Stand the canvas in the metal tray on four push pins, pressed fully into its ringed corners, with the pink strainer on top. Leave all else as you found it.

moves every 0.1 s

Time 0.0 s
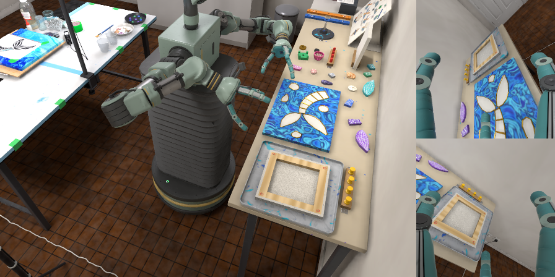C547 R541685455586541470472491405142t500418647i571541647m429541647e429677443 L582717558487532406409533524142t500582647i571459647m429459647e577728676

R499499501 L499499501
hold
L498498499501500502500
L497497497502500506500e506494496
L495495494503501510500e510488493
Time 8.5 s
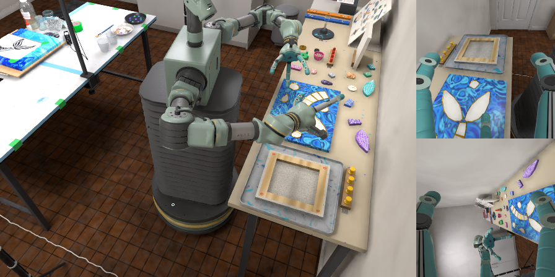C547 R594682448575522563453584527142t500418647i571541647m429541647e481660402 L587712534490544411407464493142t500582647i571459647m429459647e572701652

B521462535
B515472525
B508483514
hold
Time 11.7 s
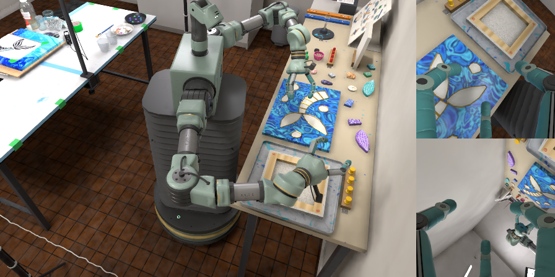C547 R595701412572519566431517570086t500443647i542524647m458524647e482694381 L595723516504580441442453433086t500557647i542476647m458476647e584682621

R503546504523500529500t500508500i490494500m510494500e521556502 L511504495514477502500t500492500i496502500m504502500
R509549512523500532500t500509500i489494500m511494500e528546504 L510501496511480500500t500491500i497502500m503502500
R514551521522499535500t500511500i489494500m511494500 L506500499507487500500t500491500
R519549529520498537500t500512500i489494500m511494500 L503499501t500495499i490506498m510506498
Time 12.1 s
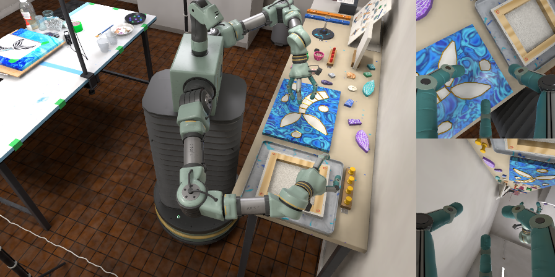C547 R597718415564525573433472569061t500454647i530517647m470517647e490711382 L599725515515588455461463415074t500546647i538478647m462478647e586675612

R522545536516498539500t500512500i490494500m510494500 Lt500497500i499500500m501500500
R525542542513498540500t500512500i495497500m505497500 Lt500499500
R526537545509499541500t500513500i496497500m504497500
R527533547505501542500i499499500m501499500 Li502499500m498499500
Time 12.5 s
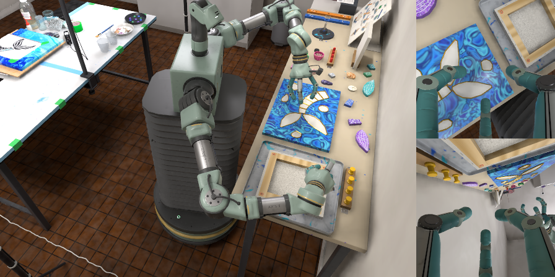C547 R604733426550536579450437560039t500467647i522513647m478513647e507720386 L600725515515589456463464414068t500544647i536479647m464479647e586674611

R528527547499503542500t500506498i490494496m510494496
R528522547494505541500t500503500i499500500m501500500
R528515544490508540500t500506498i493496497m507496497
R527509541485511538500t500511496i489494494m511494494
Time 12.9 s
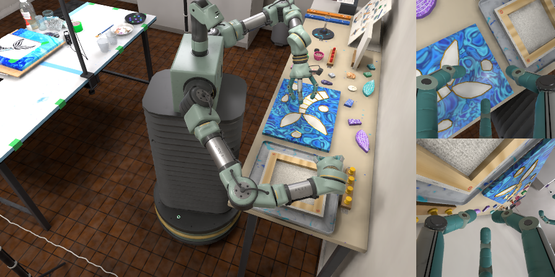C547 R615744444527559576494422562026t500476646i517510646m483510646e529719394 L600725515515589456463464414070t500543647i537478647m463478647e586674611

R527501534481516534500t500501501i503502501m497502501
R526495528477519530500t500497502
R525488520475523525500
R524481515474525521500
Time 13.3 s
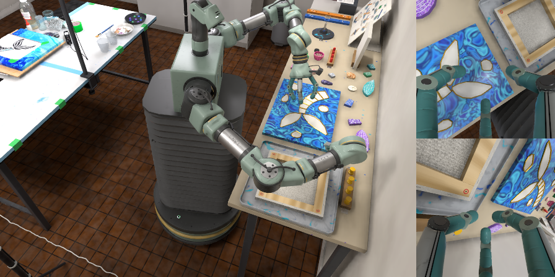C547 R624745453513583555534444576027t500478647i518511646m482511646e548708404 L600725515515589456463464414070t500543647i537478647m463478647e586674611

R523474509473528516500
R523473504473529511500
R526490498478524506500
R530512492485517503500
